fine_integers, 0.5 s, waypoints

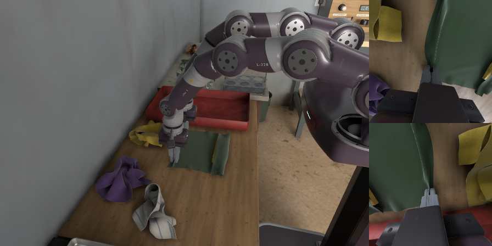R 556 -121 793, 1 0 -100, 100 3 1, 2. L 550 45 793, 0 -1 -100, -100 -3 0, 6. Base. Camera 319 734 1419, 22 -81 -55, -97 -26 -2
55650,-12098,79330,21806,22546,148,184,54991,4486,79339,22510,-21855,154,614,0,0,0

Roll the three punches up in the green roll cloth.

55597,-12118,79125,21812,22563,144,0,54465,4596,78945,22476,-21819,61,664,4,-5,0
